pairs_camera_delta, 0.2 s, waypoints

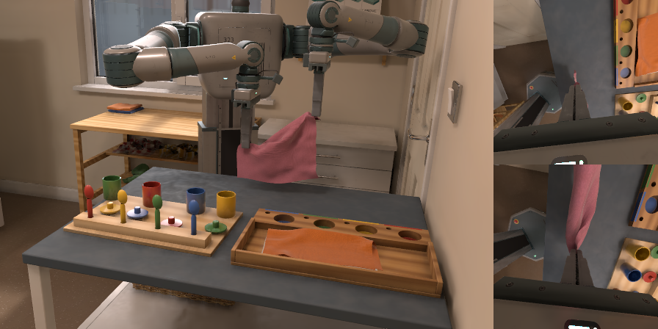R -1 -62 1369, -3 95 30, -25 29 -93, 2. L 196 -148 1300, -3 95 30, -25 29 -92, 1. Base. Camera 505, 3 -95 -30

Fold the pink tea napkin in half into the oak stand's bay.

R: position x=+0 y=+0 z=+1 rotation rx=-0.1 ry=+0.0 rz=+0.1 grip=+3 | L: position x=+1 y=+1 z=+0 rotation rx=-0.4 ry=-0.2 rz=+0.0 grip=-1 | base forward=+0 left=+0 turn_left=+0.0
